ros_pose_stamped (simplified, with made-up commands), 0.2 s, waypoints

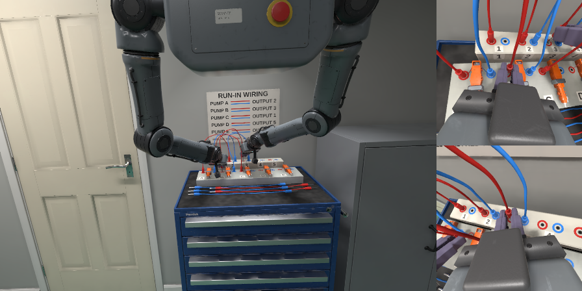R 656 -53 118, 76 30 -57, 36 -93 0, 12. L 582 74 85, 80 -19 -56, -22 -98 1, 13. Base. Camera -547 59 463, 97 2 -23, 1 -100 -5
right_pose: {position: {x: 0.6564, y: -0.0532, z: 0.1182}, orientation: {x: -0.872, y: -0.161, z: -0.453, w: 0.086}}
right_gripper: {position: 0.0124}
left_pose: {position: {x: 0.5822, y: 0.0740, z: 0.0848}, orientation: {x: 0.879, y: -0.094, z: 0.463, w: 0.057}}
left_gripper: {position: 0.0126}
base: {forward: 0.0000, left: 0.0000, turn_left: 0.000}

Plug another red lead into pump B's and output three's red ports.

right_pose: {position: {x: 0.6540, y: -0.0534, z: 0.1083}, orientation: {x: -0.876, y: -0.163, z: -0.447, w: 0.083}}
right_gripper: {position: 0.0000}
left_pose: {position: {x: 0.5798, y: 0.0747, z: 0.0740}, orientation: {x: 0.884, y: -0.095, z: 0.455, w: 0.055}}
left_gripper: {position: 0.0000}
base: {forward: 0.0000, left: 0.0001, turn_left: 0.000}
